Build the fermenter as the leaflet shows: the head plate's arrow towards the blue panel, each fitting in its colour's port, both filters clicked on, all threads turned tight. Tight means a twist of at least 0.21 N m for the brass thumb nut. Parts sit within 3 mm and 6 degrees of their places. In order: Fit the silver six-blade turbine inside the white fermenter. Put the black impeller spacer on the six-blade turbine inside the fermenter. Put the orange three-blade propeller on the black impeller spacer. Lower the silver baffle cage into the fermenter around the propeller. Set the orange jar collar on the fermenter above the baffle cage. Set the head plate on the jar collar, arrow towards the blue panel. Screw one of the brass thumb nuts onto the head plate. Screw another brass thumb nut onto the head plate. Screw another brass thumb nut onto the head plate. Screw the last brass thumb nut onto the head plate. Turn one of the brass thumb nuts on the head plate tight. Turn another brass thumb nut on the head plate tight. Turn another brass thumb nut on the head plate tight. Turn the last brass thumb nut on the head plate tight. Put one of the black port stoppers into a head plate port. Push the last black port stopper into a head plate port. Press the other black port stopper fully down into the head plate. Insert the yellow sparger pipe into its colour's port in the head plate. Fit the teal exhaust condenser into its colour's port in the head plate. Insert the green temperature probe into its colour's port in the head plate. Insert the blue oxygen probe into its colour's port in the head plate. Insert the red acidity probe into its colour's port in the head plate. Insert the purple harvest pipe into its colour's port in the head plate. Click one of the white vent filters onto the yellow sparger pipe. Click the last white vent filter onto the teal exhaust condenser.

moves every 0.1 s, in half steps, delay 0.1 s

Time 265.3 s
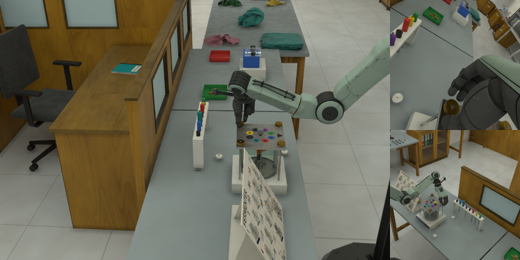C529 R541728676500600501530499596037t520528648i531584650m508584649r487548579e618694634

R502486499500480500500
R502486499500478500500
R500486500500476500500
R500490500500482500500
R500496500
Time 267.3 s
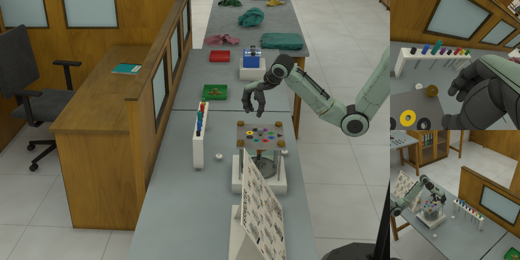C529 R555717674500600501439499580036t520529649i531584650m508584650r487548579e644709635

R527496498499464498500
R528498499499464498500
R527498498500466500500
R527498498498466501500
R527498498498464501500
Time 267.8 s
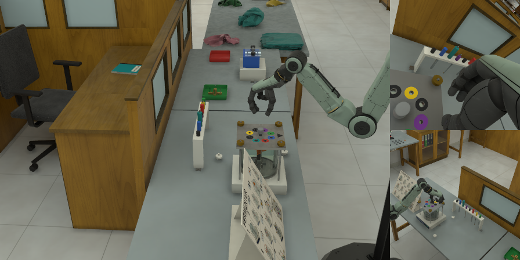C529 R562716674500600501416499555036t520529649i531584650m508584650r487548579e652712636

R530498498500466500500
R530498498499466498500
R527500498499464498500
R526502499500464500500
R527502498500466500500
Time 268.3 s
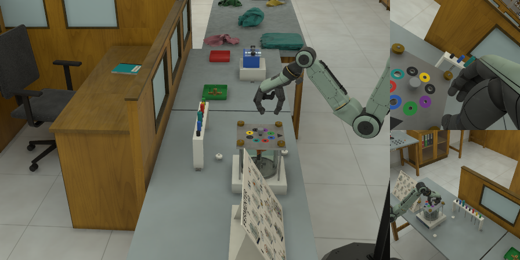C529 R570716673499600501403499523036t520529649i531584650m508584650r487548579e658713638

R527502498499466498500
R527502498499466498500
R527504498499466498500
R524510497500464500500
R520516499500466500500
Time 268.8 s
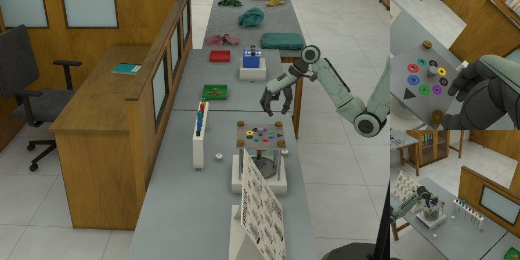C529 R578716672499600500400500490036t520529649i531584650m508584650r487548579e661713640

R513524499499476498500
R506530500499486498500
R503520500
R500506500500498500500
hold
